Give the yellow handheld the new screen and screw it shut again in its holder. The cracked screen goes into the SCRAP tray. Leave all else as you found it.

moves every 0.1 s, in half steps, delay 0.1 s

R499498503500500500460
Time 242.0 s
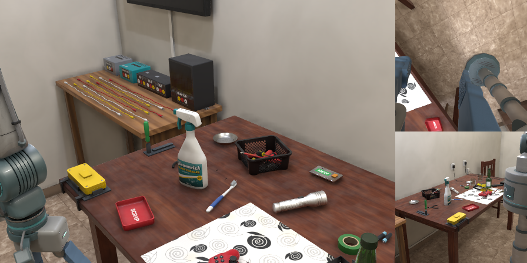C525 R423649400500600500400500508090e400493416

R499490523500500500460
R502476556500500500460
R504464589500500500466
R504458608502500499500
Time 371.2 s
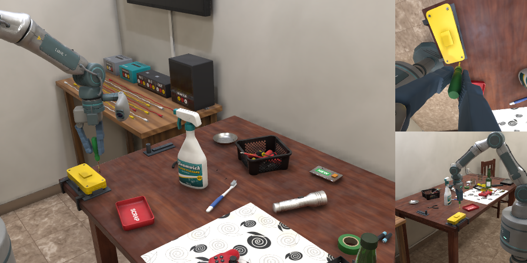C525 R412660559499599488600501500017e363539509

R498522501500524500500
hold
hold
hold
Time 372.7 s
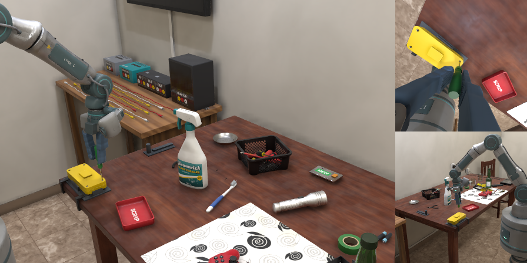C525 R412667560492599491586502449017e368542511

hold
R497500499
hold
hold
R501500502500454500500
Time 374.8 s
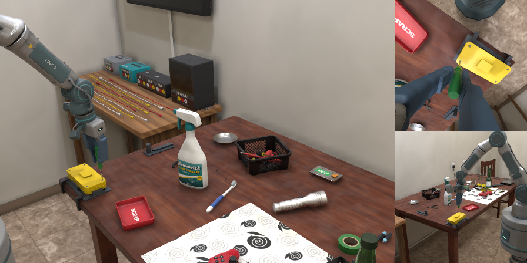C525 R409668563507599510416501554017e361537506

R494500489499382498500
R496500489499380498500
R498500488499380498500
R499500490497380499500
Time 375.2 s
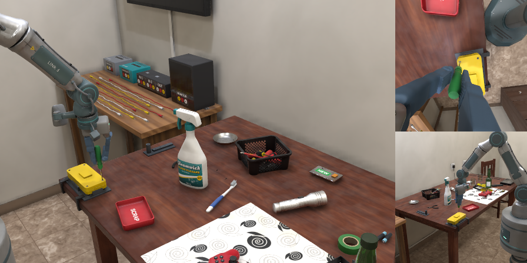C525 R408668562498599513403501474017e363537504

R501500489499380498500
R503500491499380498500
R505500490499380498500
R506500492499380498500
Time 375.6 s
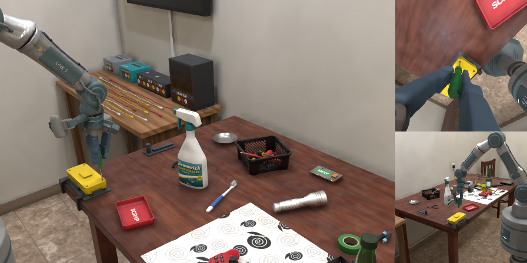C525 R409668560489599507454502411017e366539505

R506500494499380498500
R507500496501380497500
R506500498501386497500
R504494499499432498500
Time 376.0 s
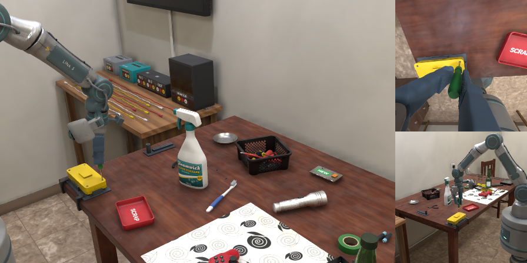C525 R410668559487599499525502403017e368541509

R499486498499490498500
R495484497502554499500
R491486497502598499500
R489492499500620500500
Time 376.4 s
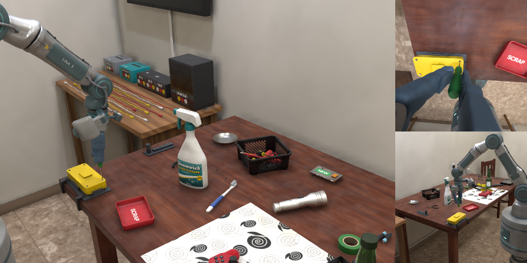C525 R410666559488599498530502405017e368541508

R489494504498622501500
R489494506501622502500
R492494507501622502500
R494492506500624500500
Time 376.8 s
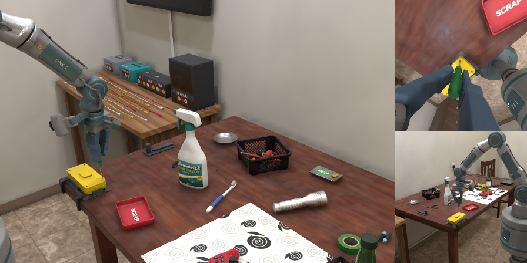C525 R409665560491599508447502415017e366538505

R496494508500624500500
R498494507502622499500
R500496506502620499500
R500496506500618500500
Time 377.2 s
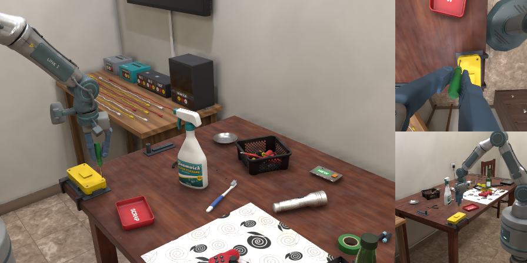C525 R408665562500599512401501485017e362536503

R502496508500618500500
R506496504500618500500
R506498504502618499500
R507498502500620500500
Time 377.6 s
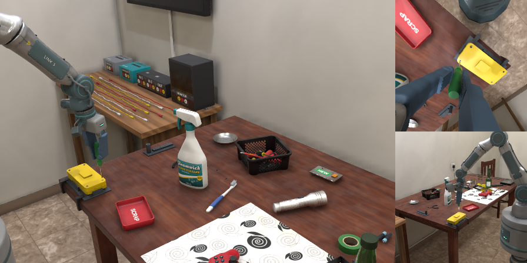C525 R409665563507599509416501554017e360536504

R506498500500624500500
R508496498499624498500
R507496496499624498500
R506496494499624498500
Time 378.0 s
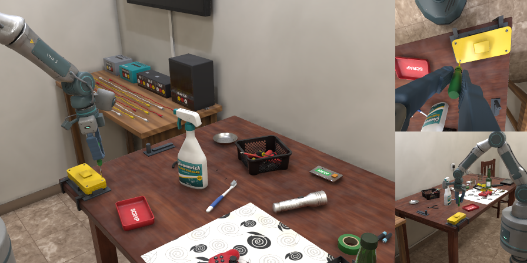C525 R411665564512599499496501600017e360537507

R506498492500626500500
R503498491500626500500
R501498489500624500500
R499496490498624501500
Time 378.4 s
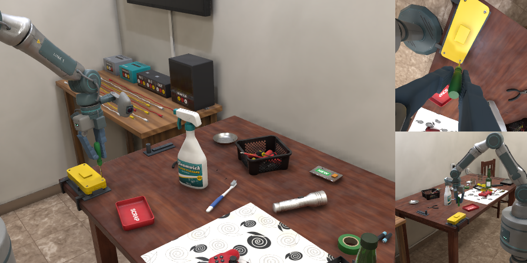C525 R412665562507599491575501566017e362539510

R498498488498624501500
R497498490498594501500
R498498494500546500500
R497496499500512500500
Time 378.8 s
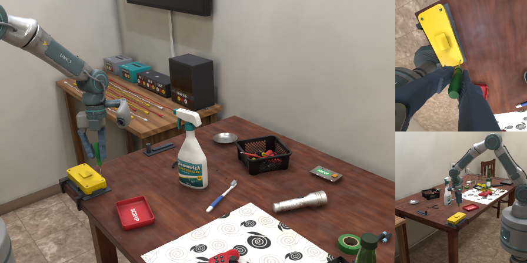C525 R412665561499599489600502503017e365541511

hold
hold
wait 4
R499498498500502500500
hold
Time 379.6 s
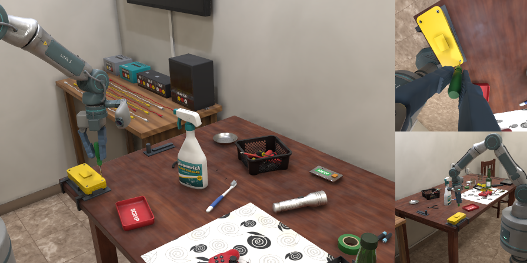C525 R412665561498599489600502497017e366541511

R499504496500504500500
R497510497500508500500
R497512497
R497508499
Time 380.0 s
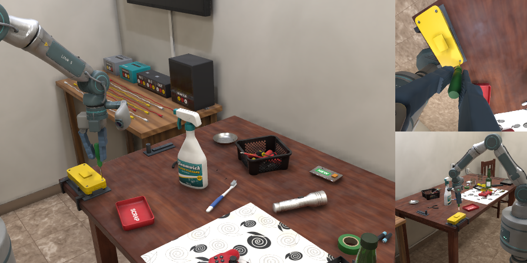C525 R412666560497599488600502494017e366542512

R497504499
R497502499
hold
R497500499
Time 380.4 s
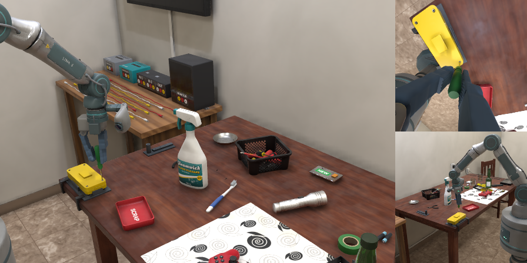C525 R412668561497599488600502493017e367542512

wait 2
R499500503502454499500
R499500504502408499500
R498500507502384499500
R496500508502382499500
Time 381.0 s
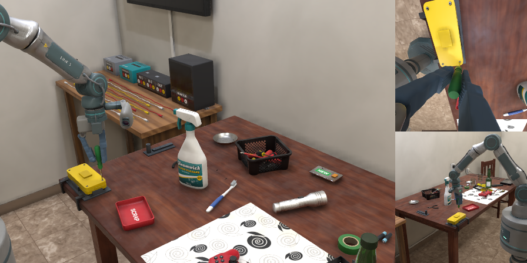C525 R413668561502599489595501532017e366542513

R496500506500380500500
R494500506500380500500
R493500504500382500500
R490500503502382499500
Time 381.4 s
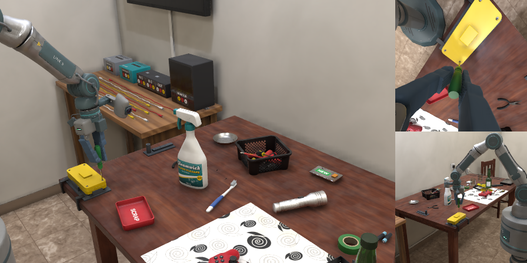C525 R412668563510599494540501592017e363540512

R490500501500380500500
R489500499500380500500
R489500497500382500500
R490500495500382500500
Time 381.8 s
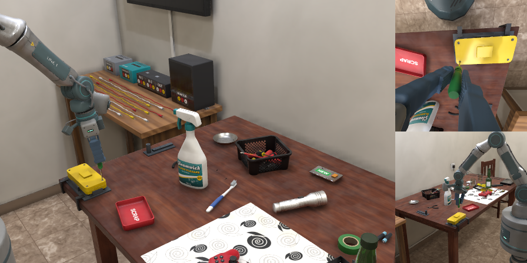C525 R410668564512599504459501591017e361538508

R491500492498382501500
R491500492498382501500
R492500490498382501500
R494500489499382498500
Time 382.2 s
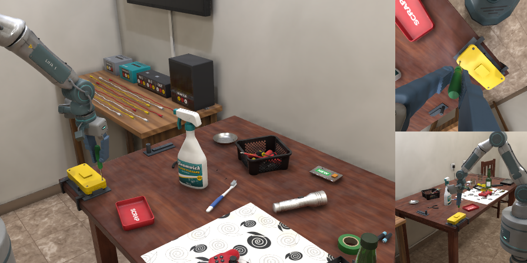C525 R409668563506599511409501542017e361536505

R496500489499382498500
R498500488499382498500
R501500489497380499500
R503500489497380499500
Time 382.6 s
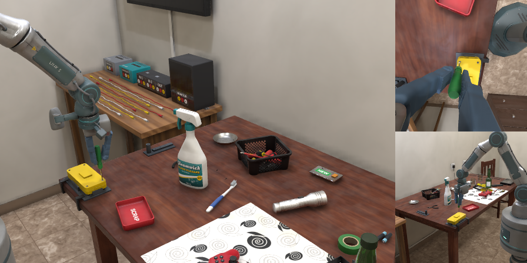C525 R408668561497599512408502461017e364537504

R503500491499382498500
R503500491499382498500
R506500492499382498500
R506500494499382498500
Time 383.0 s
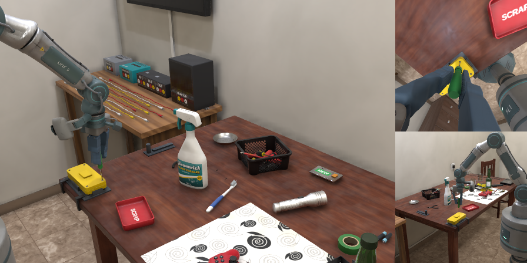C525 R409668560489599506467502406017e367539506

R507500496500382500500
R508498498499390498500
R504492499
R499486498501498497500
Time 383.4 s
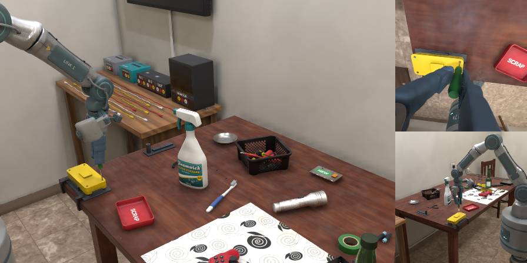C525 R411668559489599495552501414017e368542509

R493484498501560497500
R489488497500602500500
R490492501500620500500
R490494503501624502500
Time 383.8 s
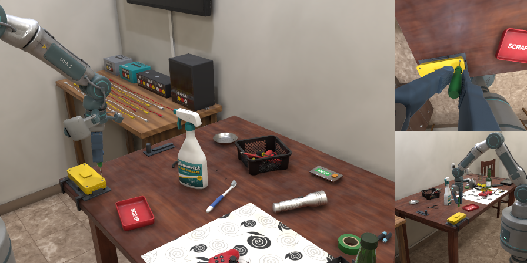C525 R410666559489599501507501400017e367540507

R491494505501622502500
R491494505501622502500
R494492506500624500500
R496494508500624500500
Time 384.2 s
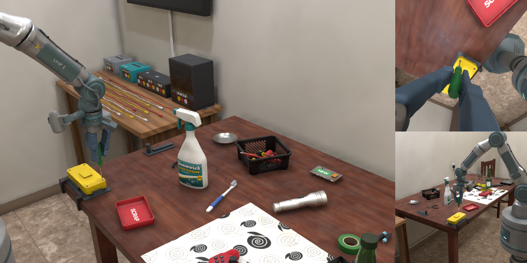C525 R408665561492599509429501430017e365537504

R498494507502622499500
R500496506502620499500
R500496506500618500500
R502496508500618500500
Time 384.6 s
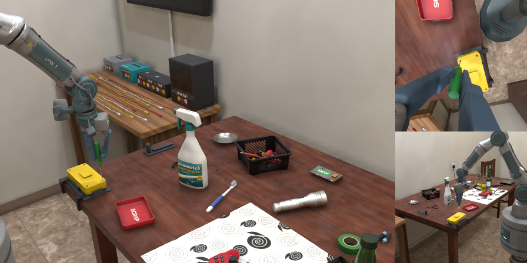C525 R408665562502599512400501508017e361535503

R506498506500618500500
R506498504502618499500
R506498500499620498500
R506496498499624498500
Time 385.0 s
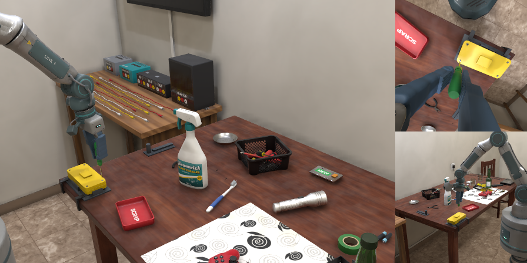C525 R410665564509599507438501579017e360536505

R508496498499624498500
R507498496500624500500
R506498494500624500500
R506498492500626500500
